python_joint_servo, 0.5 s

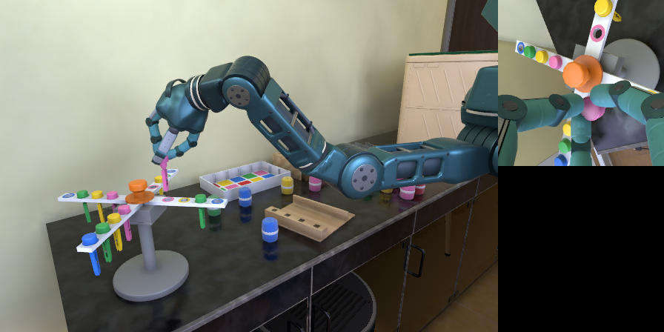R joints -81 83 55 -46 -71 -151, 330 654 303, 51 37 -78, -63 -46 -63, 12, tips 0 -6 146, 16 9 151, -15 9 151. Torso joints 336. Base. Camera -303 754 475, 86 -40 -32, -43 -90 -4
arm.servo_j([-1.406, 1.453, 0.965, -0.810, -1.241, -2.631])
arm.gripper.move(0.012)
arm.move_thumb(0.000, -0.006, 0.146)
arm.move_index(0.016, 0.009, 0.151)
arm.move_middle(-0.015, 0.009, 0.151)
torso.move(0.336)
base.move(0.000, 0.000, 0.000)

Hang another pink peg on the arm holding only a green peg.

arm.servo_j([-1.394, 1.379, 1.030, -0.800, -1.229, -2.631])
arm.gripper.move(0.000)
arm.move_index(0.000, 0.000, 0.142)
arm.move_middle(0.001, -0.001, 0.142)
